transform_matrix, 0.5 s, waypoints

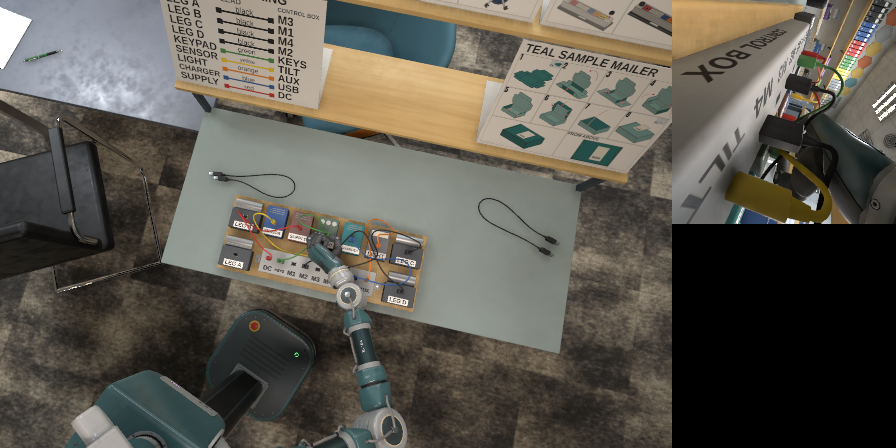R 571 1 935, 84 33 -43, -36 93 4, 5, tips 17 33 107, 18 61 108, 7 45 62, -10 43 56, -22 42 51. Base. Camera 441 -127 2155, 13 10 -99, 55 -84 -1
matrix: -0.415 -0.355 0.838 0.571 -0.123 0.934 0.335 0.001 -0.901 0.036 -0.431 0.935; gripper: 0.005; thumb: 0.017 0.033 0.107; index: 0.018 0.061 0.108; middle: 0.007 0.045 0.062; ring: -0.010 0.043 0.056; little: -0.022 0.042 0.051
base: 0.000 0.000 0.000

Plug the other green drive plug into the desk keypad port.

matrix: -0.430 -0.351 0.832 0.571 -0.132 0.936 0.327 -0.001 -0.893 0.031 -0.449 0.927; gripper: 0.000; thumb: 0.021 0.057 0.090; index: 0.024 0.036 0.090; ring: -0.011 0.043 0.056
